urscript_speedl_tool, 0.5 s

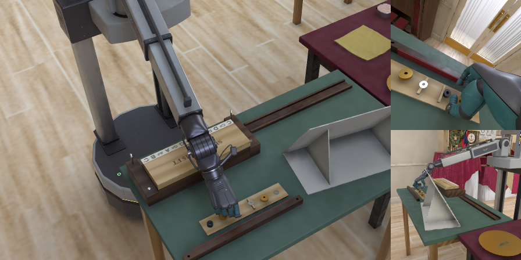R 27 1298 927, 13 99 4, 35 -1 -94, 11, tips 17 27 104, 18 68 105, 6 37 87, -9 31 79, -18 32 71. Base. Camera 1334, -5 71 70, 100 7 0

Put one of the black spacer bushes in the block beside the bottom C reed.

speedl(in_tool([0.000, 0.001, 0.025, 0.00, 0.00, 0.00]), a=5)
rq_move(226)
set_thumb([0.000, 0.000, 0.000])
set_index([0.000, 0.000, 0.000])
set_middle([0.000, 0.000, 0.000])
set_ring([0.000, 0.000, 0.000])
set_little([0.000, 0.000, 0.000])
set_base([0.000, 0.000, 0.000])
